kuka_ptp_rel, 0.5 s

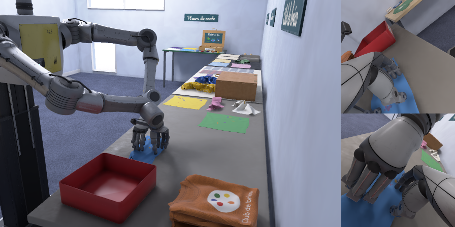R joints 63 19 -78 71 90 -43 -37, 630 95 17, 0 1 -100, -1 100 1, 45, tips 14 20 134, 25 81 135, 6 82 136, -12 82 131. L joints 79 44 -128 95 13 10 52, 541 93 17, 0 -2 -100, -1 100 -2, 46, tips 14 -20 134, 25 -81 135, 7 -82 135, -11 -82 131. Torso joints 780. Base. Camera 1042 -972 586, -30 90 -33, 95 32 3

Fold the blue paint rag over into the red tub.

R: PTP_REL {A1 0.03, A2 -0.25, A3 0.13, A4 -0.52, A5 0.24, A6 -0.13, A7 -0.38}
R: GRIP(35.2)
R: SET_thumb({thumb_x 0.8, thumb_y 5.5, thumb_z -0.2})
R: SET_index({index_x -0.7, index_y -5.2, index_z -0.1})
R: SET_middle({middle_x 0.0, middle_y -5.1, middle_z 0.0})
R: SET_ring({ring_x 0.0, ring_y -5.1, ring_z 0.0})
L: PTP_REL {A1 0.03, A2 -0.06, A3 -0.04, A4 -0.08, A5 0.04, A6 0.08, A7 0.04}
L: GRIP(35.4)
L: SET_thumb({thumb_x 0.7, thumb_y -5.1, thumb_z -0.2})
L: SET_index({index_x -0.1, index_y 5.5, index_z -0.1})
L: SET_middle({middle_x 0.0, middle_y 5.8, middle_z -0.1})
L: SET_ring({ring_x 0.0, ring_y 5.1, ring_z 0.0})
